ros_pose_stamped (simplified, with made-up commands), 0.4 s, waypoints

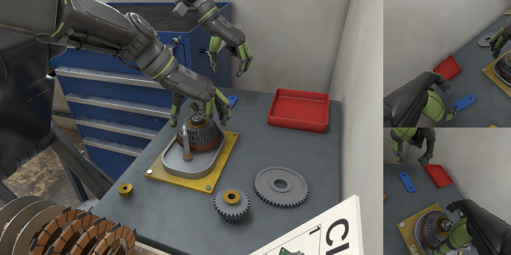R 443 59 82, 0 0 -100, 90 43 0, 94, tips 15 -8 124, 23 101 125, 6 102 125, -10 40 66, -21 39 60. L 446 268 112, 0 0 -100, -100 0 0, 47, tips 15 -16 124, 23 -77 125, 6 -78 125, -10 -40 66, -22 -39 59. Base. Camera 653 -393 410, -37 73 -57, 91 40 -8
right_pose: {position: {x: 0.4428, y: 0.0586, z: 0.0816}, orientation: {x: 0.534, y: 0.845, z: -0.001, w: 0.001}}
right_gripper: {position: 0.0943}
right_thumb: {thumb_x: 0.0148, thumb_y: -0.0080, thumb_z: 0.1242}
right_index: {index_x: 0.0233, index_y: 0.1011, index_z: 0.1253}
right_middle: {middle_x: 0.0065, middle_y: 0.1016, middle_z: 0.1252}
right_ring: {ring_x: -0.0099, ring_y: 0.0405, ring_z: 0.0661}
right_little: {little_x: -0.0215, little_y: 0.0388, little_z: 0.0596}
left_pose: {position: {x: 0.4463, y: 0.2679, z: 0.1124}, orientation: {x: 0.707, y: -0.707, z: 0.000, w: 0.003}}
left_gripper: {position: 0.0466}
left_thumb: {thumb_x: 0.0148, thumb_y: -0.0158, thumb_z: 0.1239}
left_index: {index_x: 0.0233, index_y: -0.0770, index_z: 0.1250}
left_middle: {middle_x: 0.0060, middle_y: -0.0777, middle_z: 0.1249}
left_ring: {ring_x: -0.0102, ring_y: -0.0399, ring_z: 0.0664}
left_little: {little_x: -0.0218, little_y: -0.0391, little_z: 0.0592}
base: {forward: 0.0000, left: 0.0000, turn_left: 0.000}

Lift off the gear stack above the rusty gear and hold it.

right_pose: {position: {x: 0.4406, y: 0.0595, z: 0.0697}, orientation: {x: 0.533, y: 0.846, z: -0.001, w: 0.001}}
right_gripper: {position: 0.0950}
right_thumb: {thumb_x: 0.0148, thumb_y: -0.0082, thumb_z: 0.1247}
right_index: {index_x: 0.0233, index_y: 0.1010, index_z: 0.1253}
right_middle: {middle_x: 0.0064, middle_y: 0.1018, middle_z: 0.1252}
right_ring: {ring_x: -0.0099, ring_y: 0.0403, ring_z: 0.0655}
right_little: {little_x: -0.0213, little_y: 0.0388, little_z: 0.0596}
left_pose: {position: {x: 0.4462, y: 0.2679, z: 0.1124}, orientation: {x: 0.707, y: -0.707, z: 0.000, w: 0.003}}
left_gripper: {position: 0.0464}
left_thumb: {thumb_x: 0.0145, thumb_y: -0.0154, thumb_z: 0.1238}
left_index: {index_x: 0.0233, index_y: -0.0768, index_z: 0.1249}
left_middle: {middle_x: 0.0060, middle_y: -0.0777, middle_z: 0.1250}
left_ring: {ring_x: -0.0103, ring_y: -0.0399, ring_z: 0.0664}
left_little: {little_x: -0.0215, little_y: -0.0390, little_z: 0.0591}
base: {forward: -0.0001, left: -0.0001, turn_left: 0.000}
